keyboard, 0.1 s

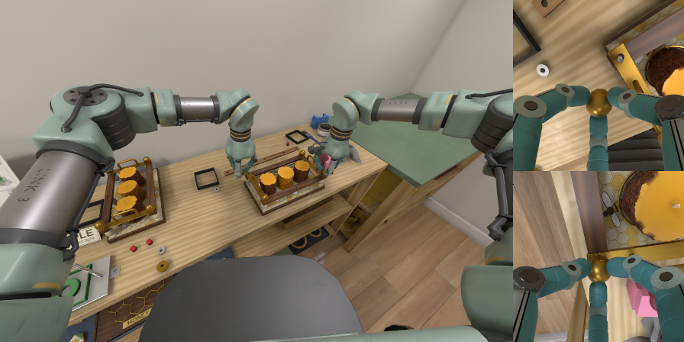R 258 452 453, 0 100 0, 22 0 98, 17, tips 0 -16 146, 15 9 146, -14 7 146. L -57 431 428, -7 100 4, 92 4 39, 20, tips 0 18 146, 15 -9 146, -15 -9 145. Base. Head -4 45. Camera 552, 0 71 70, 100 0 0

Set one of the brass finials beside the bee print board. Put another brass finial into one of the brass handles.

R> x15 L> a6 f7 s8 q8 j1 x15
